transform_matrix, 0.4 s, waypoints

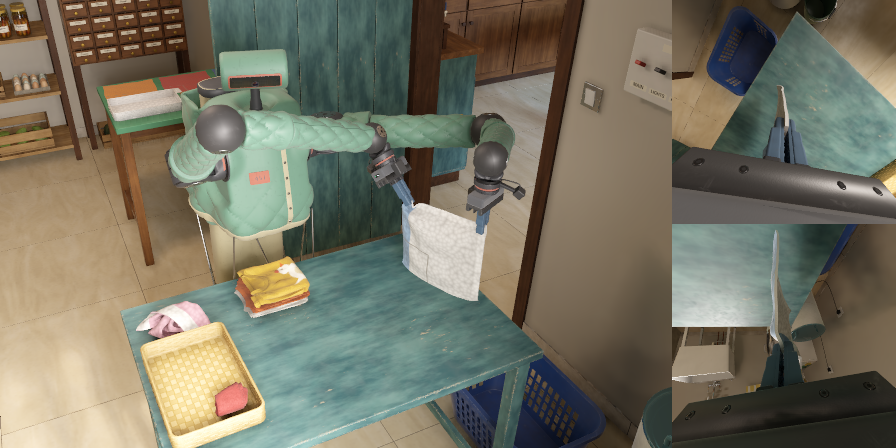R 585 241 304, 63 23 -75, -34 94 0, 3. L 809 323 309, 0 0 -100, 34 -94 0, 3. Base. Camera 1937 -736 1282, -74 40 -54, 48 87 -1
right matrix: -0.702 -0.338 0.626 0.585 -0.252 0.941 0.226 0.241 -0.666 0.001 -0.746 0.304; gripper: 0.003
left matrix: 0.941 0.337 -0.002 0.809 0.337 -0.941 -0.001 0.323 -0.002 0.000 -1.000 0.309; gripper: 0.003
base: 0.000 0.000 0.000

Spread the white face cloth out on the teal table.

right matrix: -0.703 -0.338 0.626 0.584 -0.253 0.941 0.224 0.241 -0.665 -0.001 -0.747 0.304; gripper: 0.002
left matrix: 0.942 0.336 -0.001 0.809 0.336 -0.942 0.000 0.323 -0.001 -0.001 -1.000 0.309; gripper: 0.000
